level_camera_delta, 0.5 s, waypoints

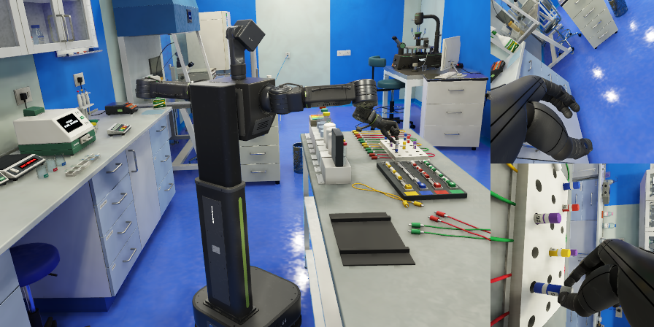R 647 541 1798, 41 75 -52, 83 -7 55, 2, tips 13 28 104, 13 48 105, 6 38 54, -9 35 48, -18 34 44. L -285 480 2263, -1 100 0, 10 0 -99, 36, tips 13 -15 105, 20 -64 105, 6 -64 105, -8 -34 55, -18 -33 50. Base. Camera 614, -2 32 95, 100 6 0

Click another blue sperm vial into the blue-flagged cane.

R500516500500500499498t500507498i501494498m500499500r500500500l500499501 L500500500500500500500t500500500m500499500r500500500l500500500 B500500500
